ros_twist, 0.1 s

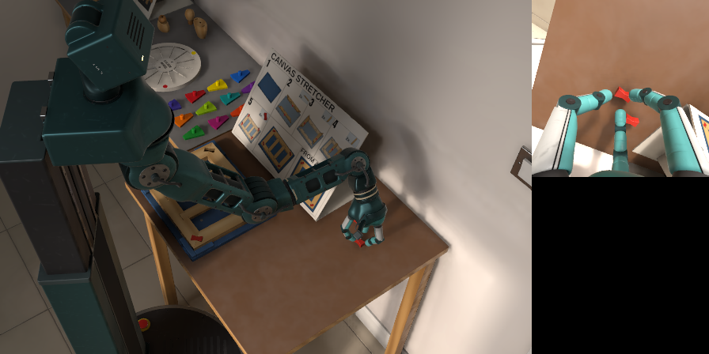R 581 108 42, 0 0 -100, -56 83 0, 30, tips 0 -23 152, 21 12 153, -20 12 153. Base. Camera 244 -859 1457, 5 64 -76, 100 -8 0

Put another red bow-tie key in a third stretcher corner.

twist: {linear: {x: 0.000, y: 0.001, z: -0.030}, angular: {x: 0.00, y: 0.00, z: 0.00}}
gripper: {position: 0.031}
thumb: {thumb_x: 0.000, thumb_y: 0.000, thumb_z: 0.000}
index: {index_x: 0.000, index_y: 0.000, index_z: 0.000}
middle: {middle_x: 0.000, middle_y: 0.000, middle_z: 0.000}
cmd_vel: {linear: {x: 0.000, y: 0.000}, angular: {z: 0.00}}
